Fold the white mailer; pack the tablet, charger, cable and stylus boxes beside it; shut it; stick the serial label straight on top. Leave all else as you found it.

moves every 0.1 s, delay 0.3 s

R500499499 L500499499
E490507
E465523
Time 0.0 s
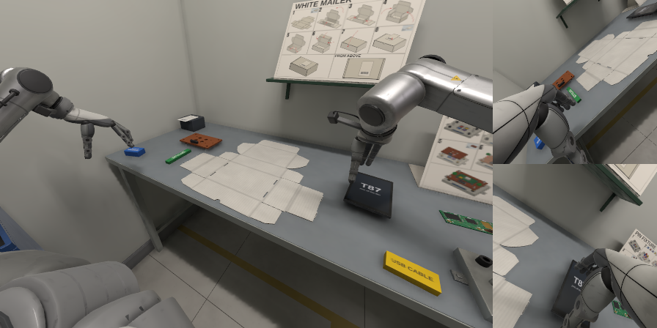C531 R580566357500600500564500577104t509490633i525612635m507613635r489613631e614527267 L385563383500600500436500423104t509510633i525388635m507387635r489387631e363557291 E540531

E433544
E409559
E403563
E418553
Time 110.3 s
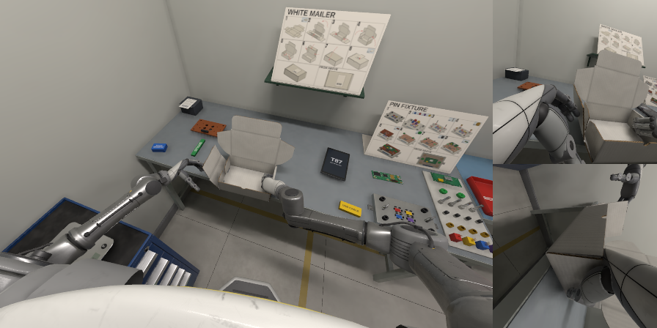C551 R535678369534563570409504541005t518546634i524566634m506568634r489568631e608616277 L452656368579560512496526403084t507522628i525422635m506423635r488422632e378619256 E510550

Rt500516493 L524501499518489505500t500502499i502502499
Rt500516493 L525500506512490510500i502500499
Rt500517493 L524499511506493513500t500502499i502497500
Rt500517493 L522500513501498515500i501496500
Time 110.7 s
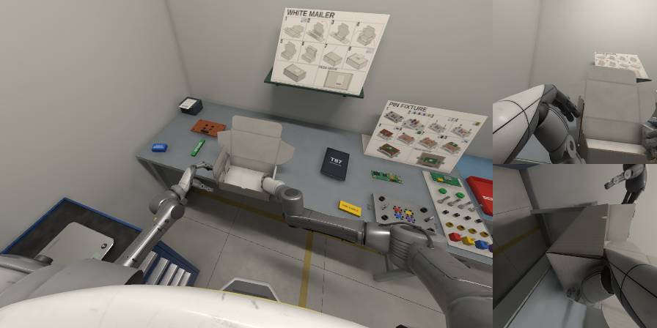C551 R535678370534563570409504541005t518546634i524567634m506568634r489568631e607616278 L463655366573551546512556418081t508520629i524423636m506423635r488422632e402636240 E510550

Rt500517493 L520501510498504518500t500499500i500496500
Rt500517493 L521502506497509522500t500499501i498498501
Rt500517493m500498500 L523504504494512526500t500499501i498502501
Rt500517493 L525507503490512530500i498503501e492499536
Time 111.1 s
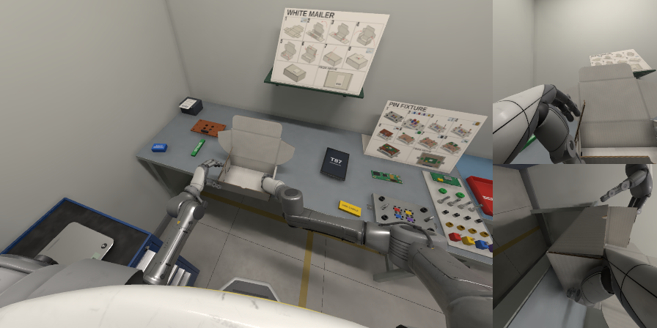C551 R534678370535563569409504541006t518546634i524567634m506568634r489568631e607616278 L473655371557559557504567426085t507522628i526421635m506423635r488422632e428644240 E510550

Rt500517493 L524511503487510531500t500501499i499506499e493497544
Rt500517493 L519514504484507530500t500499500i501506499
Rt500517493 L511509503488504520500t500498501
Rt500517493 L504502501t500497501i502501499
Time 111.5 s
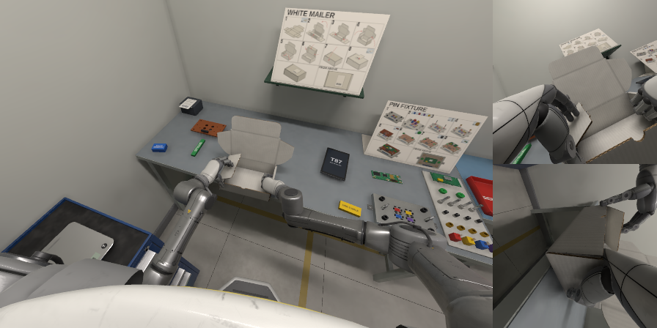C551 R535678370535563569409505542006t518545634i524566634m506568635r489568631e607616278 L481658372539581543471555422084t507521629i524420636m506423635r488422632e427644250 E510550

Rt500517493 Lt500498501i501498500m501499500
Rt500517493 Li500497500
Rt500517493 Lt500498501
Rt500517493
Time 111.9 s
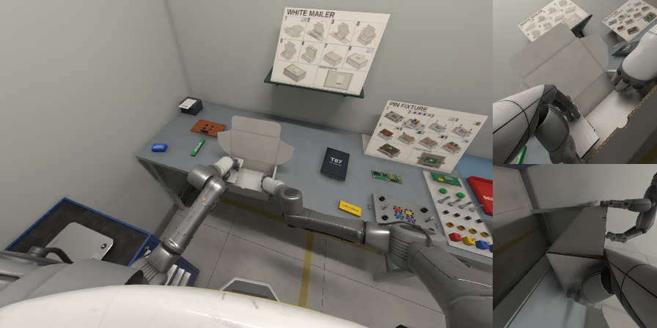C551 R534678369535563569409505542006t518545634i524566634m506568635r489568631e607616278 L485663373515595527452531418081t507522628i525426635m506423635r488422632e428642262 E510550

Rt500517493 L501501500499499501500
Rt500517493 L509506501493490507500e517499514
Rt500517493 L520511502485478513500e530496532
Rt500517493 L518513502482482517500e519490547
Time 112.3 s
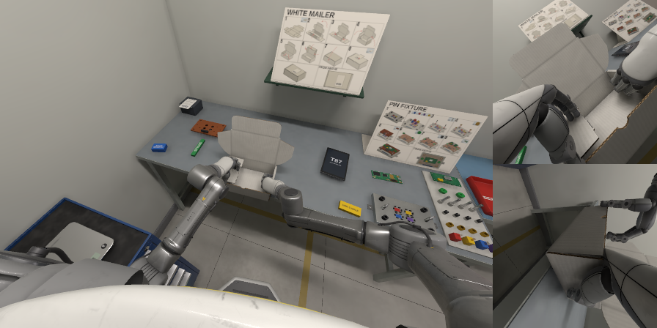C551 R535678370535563569409505542006t518546634i524566634m506568635r489568631e607616278 L485663373515595527452531418083t507521629i525423635m507422635r488422632e428642263 E510550

Rt500517493 L508513501482494518500t500501499m499501500e500484553
Rt500516494 L496513500482502516500t500498500r501500499e495483546
Rt500516494 L490512499482505514500
Rt500517493 L487510499484506511500t500496501
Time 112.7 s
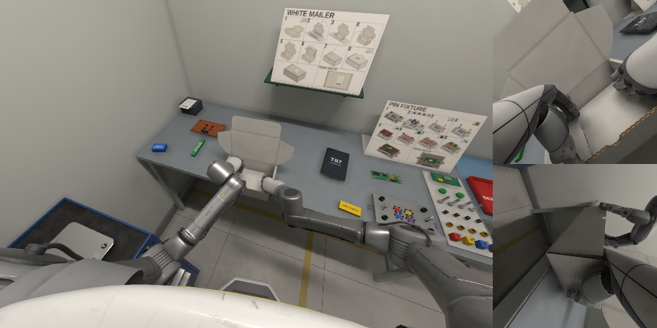C551 R534678370535563569409505542006t518546634i524566634m506568635r489568631e606616278 L490668373491599508468504405083t507522628i525423635m507422635r488422632e435639280 E510550

Rt501517493 L485507500487506508500t501494503i500499500r500500501
Rt500516493m500497499 L487503502486511510500t501493503r499502501
Rt500516494 L490499504485518515500r498503501
Rt500516494 L491497504493525514500t500498501r498504501
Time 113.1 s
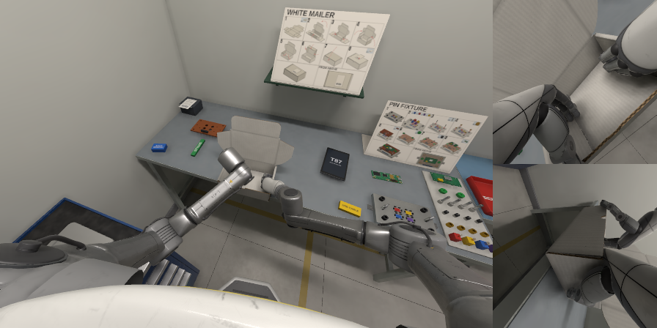C551 R534678369535563569409505542006t518546634i524566634m506568635r489568631e606616278 L485673372472595485463475410080t508519629i525423635m506423635r490421630e435634291 E510550

Rt501517493 L491497502504531509500t500498501
Rt501517493m500498499 L490498502510529503500r498502500e473501492
Rt501517493 L490500504512523499500t500498501r498499499
Rt501517493 L491501506512521498500
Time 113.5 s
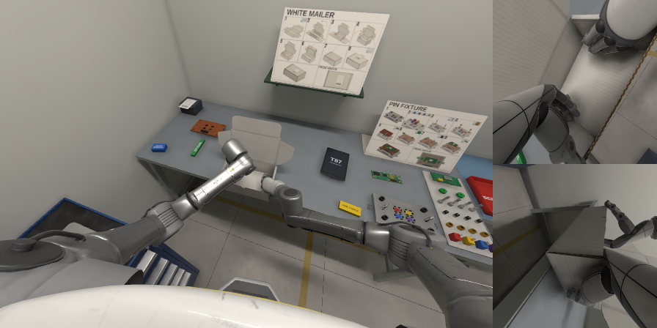C551 R534678369535563569409505542006t518545634i524566634m506568635r489568631e606616278 L481673372451585482449455427078t508516631i525422635m506423635r489423632e434629300 E510550

Rt501517493 L491501506512520498500
Rt501517493 L492502507512520496500t499505498r501499500
Rt501517493 L493500508513520495500t499506497r502499500
Rt501517493 L493500508513521495500r502499501
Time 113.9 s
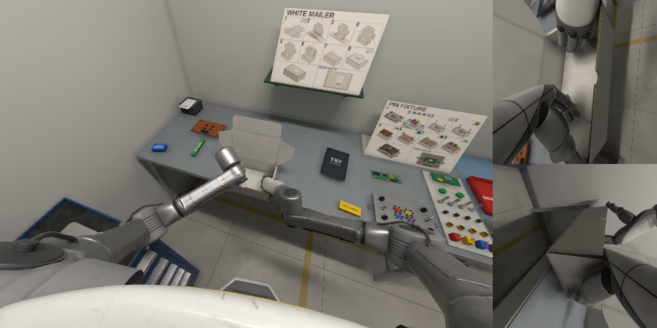C551 R534678370536563569410505543006t518545634i524566634m506568634r489568631e606616279 L478672375449584516424465445080t508518630i525422635m506423635r488423631e422629296 E510550

Rt501517493 L493501510514522495500
Rt501517493 L493502515516527493500t500499501m501501501r500501500
Rt501517493 L493502519519533491500t500497501
Rt501517493 L493501519518532491500t500499500m501502500r499501499
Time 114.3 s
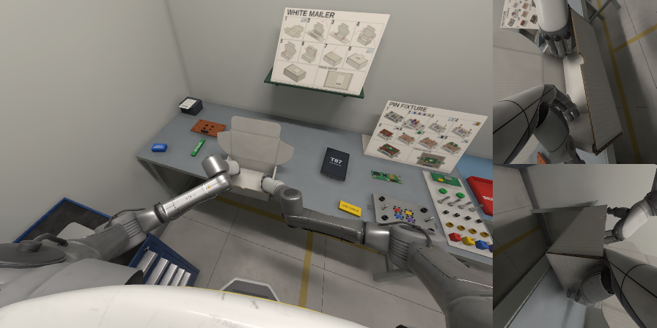C551 R534678369535563569409505542006t518545634i524566634m506568634r489568631e607616278 L476672380463581546409478466084t507522628i525422635m506422635r489421631e408627291 E510550

Rt501517493 L495500516515528492500t500501499i500502500m500502499r499500500
Rt501517493 L496499510509518494500i500503501m499502499
Rt501517493 L497498504m499500499
Rt501517493 Lt500501500i499504500m499499499
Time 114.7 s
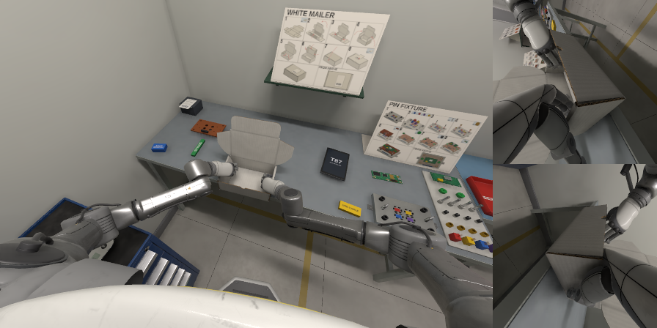C551 R534678370535563569409505542006t518545634i524566634m506568634r489568631e607616278 L475673388498568574400492505084t507521628i525421635m507422636r489422631e392616293 E510550

Rt501517493 Lt500501500i499506499m499498500
Rt501517493 Lt500500501m500499501
Rt501516493 Li499506499
Rt501516493 Lt500496502i500502499m501504500r500504500
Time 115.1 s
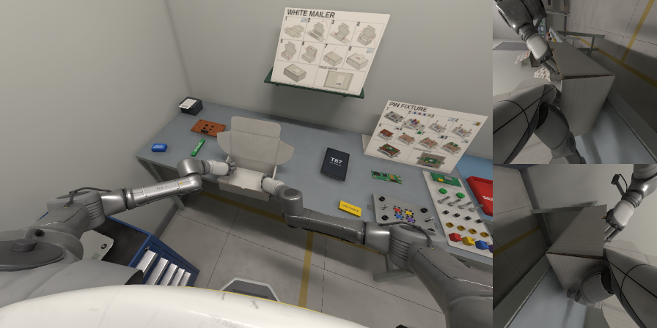C551 R534678369535563569409505541006t518545634i524566634m506568634r489568631e607616278 L474673391513561578402496520085t507522628i525420636m506423635r489422631e387608299 E510550

Rt501516493 Lt501490504i500500499m501503501r499503501
Rt501516494 Lt501490504i500499500m500507498r499507498
Rt501516494 Lt502484505m500501499r499507498
Rt501516494 Lt502483504m500500499r500507498
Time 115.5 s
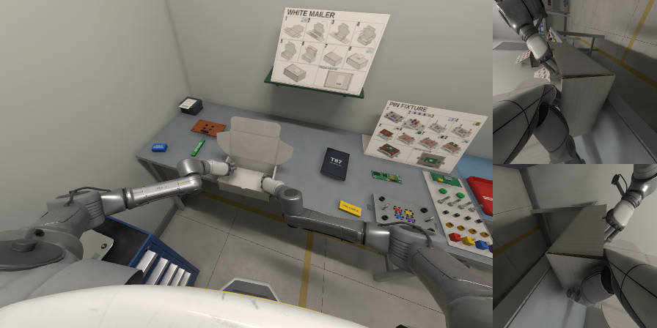C551 R534678369535563570409504541006t518546634i524566634m506568635r489568631e607616278 L475673391514562578402496520083t507521629i525421636m506423635r489423632e387607300 E510550

Rt501516494 Lt503483504i500499500m500499500r500507498
Rt501516494 Lt503482502i500505500m500503501r501507498
Rt501516493 Lt503482502i502504501
Rt501516494 Lt503482500
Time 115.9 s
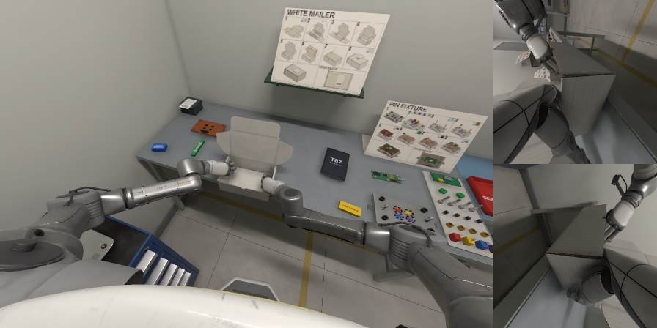C551 R534678369535563570409504541006t518546634i524566634m506568635r489568631e607616278 L474673391514562578402496520065t510503635i525419636m507424635r487431630e387607300 E510550

Rt501516494 Lt503482499
Rt501516494 Lt503482498
Rt501516494 Lt503483497r500503499
Rt501516494 Lt503483496
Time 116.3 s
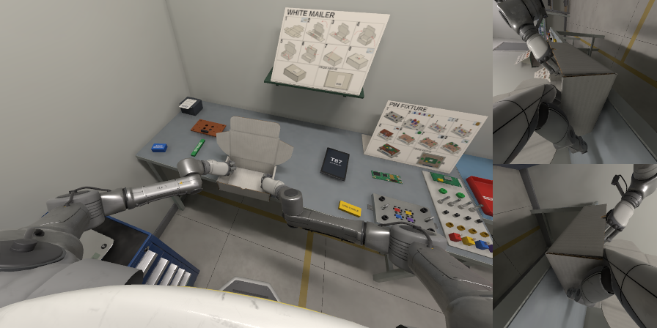C551 R534678369534563570409504541006t518546634i524567634m506568635r489569631e607616278 L475672391514561578402496521041t513480638i526421637m507426636r488434629e387607300 E510550

Rt501516494 Lt501497498i500496500m500496500r500498499
Rt501516493 Lt500502498i500494500m500496499r500497499
Rt501516493i500495498 Li500494500r501497499
Rt501516493 Lt500503499i500496500m499496499r501497499
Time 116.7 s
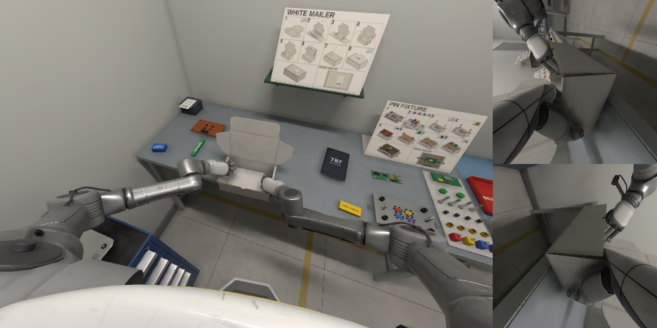C551 R534678369534563570409504541006t518546634i524567634m506568635r489569631e607616278 L475672391514561578402496521019t517459635i527421637m507426636r488434629e387607300 E510550

Rt501516494 Lt499508500i500499500m499495500r501497499
Rt501516494 Lt498510501i501503500m500494501r500495500
Rt501516494 Lt498511501i501506500m501495501r499494501
Rt501516494 Lt498510501i502506500m501498501r499494501
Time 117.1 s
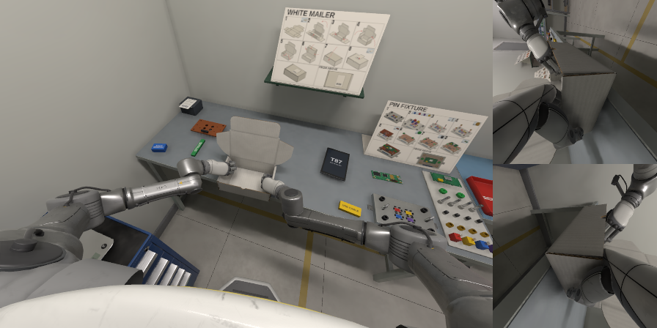C551 R534678369534563570409504541006t518546634i525567634m506568635r489569631e607616278 L474672391514561578402496520029t517462633i527413637m506420635r489429628e387607300 E510550

Rt501516494 Li501506500r499494501
Rt501516494 Li500506500r500495500
Rt501516494 Li498506500r500495500
Rt501516493 Lt500501500i497505499r500495500
